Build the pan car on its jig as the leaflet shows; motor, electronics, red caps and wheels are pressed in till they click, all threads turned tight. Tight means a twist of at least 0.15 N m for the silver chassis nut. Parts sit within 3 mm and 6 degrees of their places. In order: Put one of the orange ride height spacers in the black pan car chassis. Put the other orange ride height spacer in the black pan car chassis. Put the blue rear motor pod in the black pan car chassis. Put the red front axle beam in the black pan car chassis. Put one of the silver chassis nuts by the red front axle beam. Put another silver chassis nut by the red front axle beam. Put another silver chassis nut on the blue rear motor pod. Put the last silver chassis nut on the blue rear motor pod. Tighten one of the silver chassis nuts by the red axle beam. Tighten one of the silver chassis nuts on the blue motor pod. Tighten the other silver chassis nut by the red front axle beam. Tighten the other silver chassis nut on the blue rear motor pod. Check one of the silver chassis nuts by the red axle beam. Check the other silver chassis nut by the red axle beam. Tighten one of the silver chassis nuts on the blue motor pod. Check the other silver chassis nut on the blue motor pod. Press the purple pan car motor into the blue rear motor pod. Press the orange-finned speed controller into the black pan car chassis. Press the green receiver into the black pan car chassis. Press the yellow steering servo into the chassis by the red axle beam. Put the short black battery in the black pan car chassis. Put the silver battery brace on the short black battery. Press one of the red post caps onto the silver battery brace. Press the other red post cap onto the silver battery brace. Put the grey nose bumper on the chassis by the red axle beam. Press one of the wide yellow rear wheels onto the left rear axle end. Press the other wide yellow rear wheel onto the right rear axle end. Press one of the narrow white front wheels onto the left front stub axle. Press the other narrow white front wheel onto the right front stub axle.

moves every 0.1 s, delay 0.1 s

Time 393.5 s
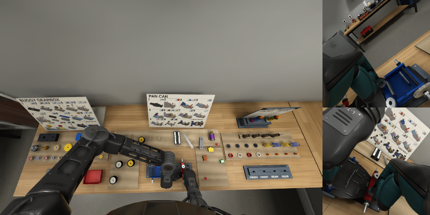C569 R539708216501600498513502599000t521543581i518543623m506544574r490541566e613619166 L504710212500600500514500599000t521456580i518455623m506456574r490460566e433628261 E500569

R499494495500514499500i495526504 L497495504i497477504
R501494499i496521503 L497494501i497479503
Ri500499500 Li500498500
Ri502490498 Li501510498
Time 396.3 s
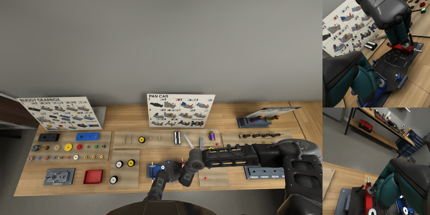C569 R538703218501600500470500405000t521544580i517547624m506544574r490541566e616610249 L502706215499600498471498404000t521456580i517453624m506456574r490460566e413630161 E500569

R499517496 L501516504
Ri500502501 L501512501i500498501
R500510501501514499500i499503501 L502512498499514500500i499496502e487508514
R499510503501538499500i499505502 L503512497499537500500i499494502e463512531
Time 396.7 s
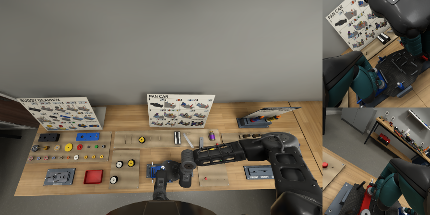C569 R538708215501600499492499400000t521543581i518541622m506544574r490541566e610616252 L503710215499600500493500400000t521457580i519460622m506456574r490460566e422631156 E500569

R499510505501555499500i499507503 L504511496499554501500i499492503e449514549
R501509507501559500500 L504511496499560501500i498491504e449515566
R503509506500556500500i498513505 L503511496499557500500i498490504e458513576
R504509505500550499500i497514505 L501511495499550500500i498488504e470508576
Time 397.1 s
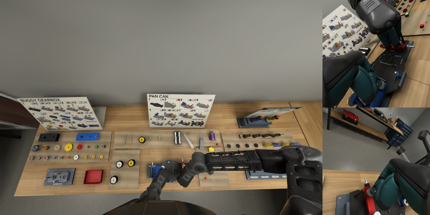C569 R537708215501600500433501426000t521543581i519539621m506544574r490541566e624612237 L504710215499600500434499425000t520458581i519461621m506456574r490460566e404636174 E500569

R504509503500546499500i497515505 L499510493500545501500
R504509502500542500500i497516505 L498510494500542501500i497484506
R504510501500538500500i497518505 L497510494500538501500i497482507
R503510501500535499500i496519506e503503460 L495509495500535501500i496480508
